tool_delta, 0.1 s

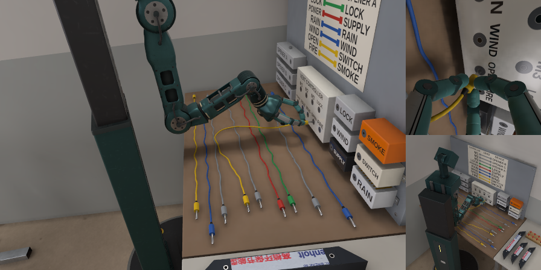R 291 530 904, 88 45 -17, 31 -80 -52, 11, tips 0 -16 153, 8 5 150, -13 8 153. Base. Camera 605, -6 52 85, 99 11 0

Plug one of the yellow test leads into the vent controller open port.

R500500500500500500501t500499500i500500500m499500500 B500500500
